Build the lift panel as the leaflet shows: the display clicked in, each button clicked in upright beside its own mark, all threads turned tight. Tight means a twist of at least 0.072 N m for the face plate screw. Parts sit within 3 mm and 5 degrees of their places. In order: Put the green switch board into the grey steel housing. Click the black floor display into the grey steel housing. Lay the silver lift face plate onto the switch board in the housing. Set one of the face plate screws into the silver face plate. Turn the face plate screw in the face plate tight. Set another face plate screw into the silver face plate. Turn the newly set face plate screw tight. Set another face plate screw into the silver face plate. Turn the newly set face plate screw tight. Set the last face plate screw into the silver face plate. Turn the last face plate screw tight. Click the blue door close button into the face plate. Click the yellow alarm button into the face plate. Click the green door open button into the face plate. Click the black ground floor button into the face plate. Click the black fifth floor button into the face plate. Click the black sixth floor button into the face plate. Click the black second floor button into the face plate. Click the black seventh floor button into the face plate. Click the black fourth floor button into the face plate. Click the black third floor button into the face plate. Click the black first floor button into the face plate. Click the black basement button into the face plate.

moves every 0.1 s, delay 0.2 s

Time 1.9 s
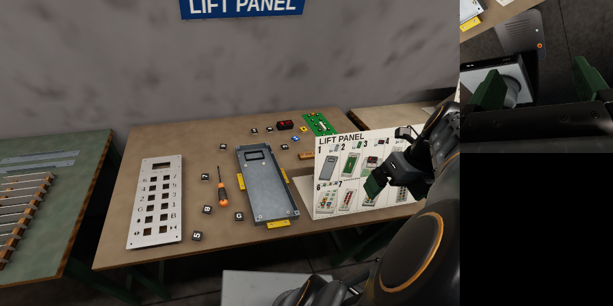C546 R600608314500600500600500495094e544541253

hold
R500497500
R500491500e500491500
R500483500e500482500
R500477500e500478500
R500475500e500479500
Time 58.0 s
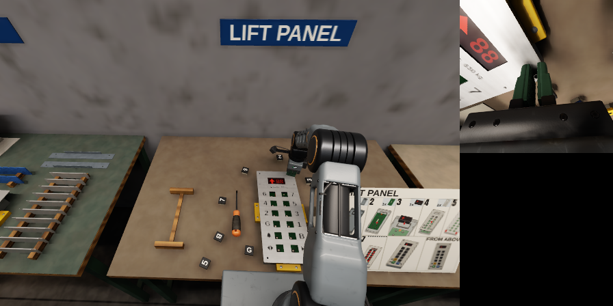C546 R574684388500600500552500585008e560581323

R500500499500558501500
R500500499500558501500
R500500499500558501500
R499500499500558500500
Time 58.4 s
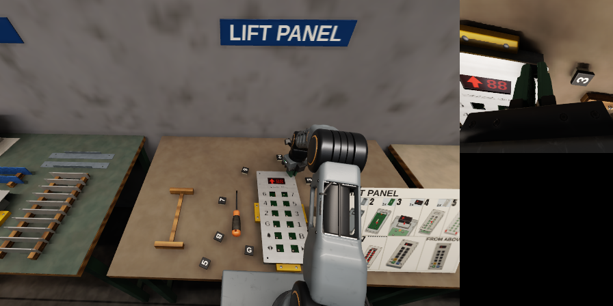C546 R574684389499600500599501513008e560581323

R499500499499559500500
R499500499500559501500
R499500499500559501500
R499500499500558501500
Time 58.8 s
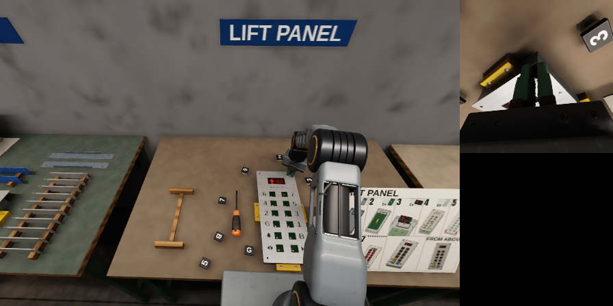C546 R574684389500600501573500431008e560581323

R499500499500558501500
R499500500500558501500
R499500500500559501500
R499500500500559500500
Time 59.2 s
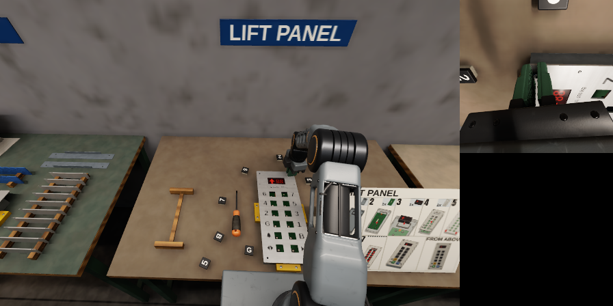C546 R574684389500600501494501400008e560581323

R499500500500558500500
R499500500500559500500
R499500500500559500500
R499500500501555500510
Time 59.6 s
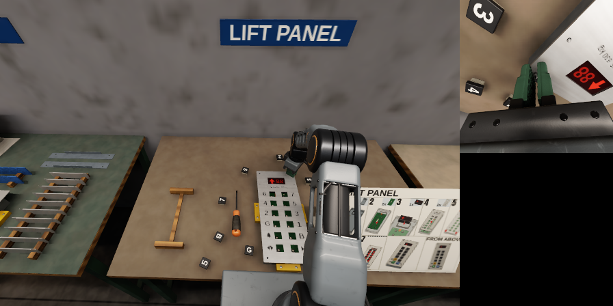C546 R574684388501600500418501442008e560581323

R499500500501537500507
R500500500
R500500500500482500500
R501500500500455500500
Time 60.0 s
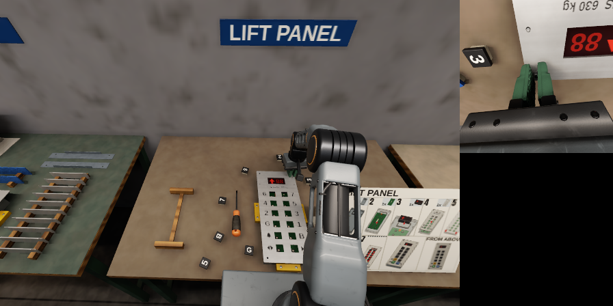C546 R574684388501600500400501494017e560581323

R500499500500443500500
R500499500500441500500
R500500501500440500500
R500500500500440500500
